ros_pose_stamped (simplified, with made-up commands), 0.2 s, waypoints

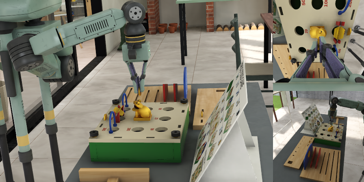R 591 -224 187, 1 0 -100, -100 -1 -1, 4. Base. Camera 876 -1640 611, -20 94 -29, 98 18 -7
pose: {position: {x: 0.5914, y: -0.2242, z: 0.1873}, orientation: {x: -0.709, y: 0.705, z: -0.005, w: 0.002}}
gripper: {position: 0.0039}
base: {forward: 0.0000, left: 0.0000, turn_left: 0.000}

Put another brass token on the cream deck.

pose: {position: {x: 0.5424, y: -0.2543, z: 0.1872}, orientation: {x: -0.709, y: 0.705, z: -0.002, w: 0.000}}
gripper: {position: 0.0000}
base: {forward: 0.0001, left: 0.0000, turn_left: 0.000}
